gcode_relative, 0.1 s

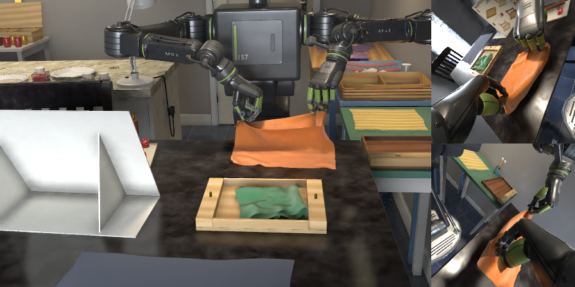R 358 -7 999, 3 0 -100, -23 97 0, 0, tips 17 35 123, 24 46 124, 5 40 121, -10 43 56, -22 42 51. L 363 194 1028, -4 0 -100, -84 54 3, 0, tips 17 -57 119, 24 -65 125, 4 -33 117, -10 -43 56, -22 -42 51. Base. Camera 1834 127 1482, -92 -15 -35, -14 99 -4

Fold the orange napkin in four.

T1 G91 G1 X-6.8 Y-0.1 Z-2.5 A0.1 B1.2 C-0.4 S0.1
T2 G91 G1 X-9.4 Y0.1 Z-7.7 A-0.2 B2.2 C-1.7 S0.0
